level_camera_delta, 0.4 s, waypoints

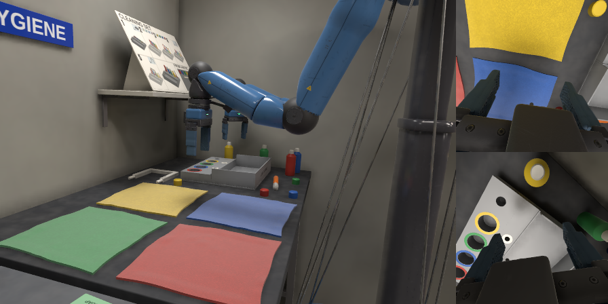R 36 161 1404, -3 100 8, 87 -2 50, 90. L -84 151 930, 0 100 0, 31 0 95, 94. Base. Camera 312, 1 17 99, 100 -4 0

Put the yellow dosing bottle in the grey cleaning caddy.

R488506520505551504497 L500500500 B500500500
